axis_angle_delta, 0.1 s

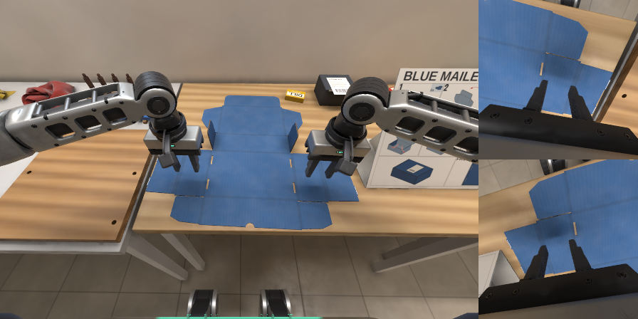R 389 -200 74, 0 4 -100, 5 100 4, 40. L 406 135 74, 0 -4 -100, 6 100 -4, 40. Base. Head 0 52. Camera 115 0 474, 62 0 -79, 0 -100 0

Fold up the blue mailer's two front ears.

right position: -4.1 -1.3 -1.4; rotation: 1.00 0.00 0.00 1.0
left position: -3.9 1.8 -1.3; rotation: -0.89 0.45 0.00 1.1
base: 0.0 0.0 0.0
